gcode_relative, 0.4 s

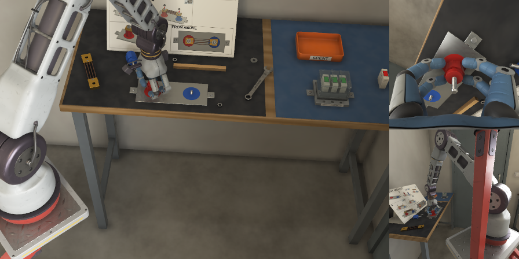R 758 147 869, 0 0 -100, 13 99 0, 27, tips 19 -22 131, 18 22 131, -18 22 131, -18 -22 130. Base. Camera 115 -784 2095, 41 46 -78, 77 -63 3

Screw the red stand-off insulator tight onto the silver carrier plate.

G91 G1 X-0.5 Y-0.1 Z0.3 A0.1 B0.0 C24.4 S14.3
M100 (thumb) 0.0 5.8 0.0
M100 (index) 0.0 -4.7 0.0
M100 (middle) 0.0 -5.6 0.0
M100 (ring) 0.0 7.1 0.1
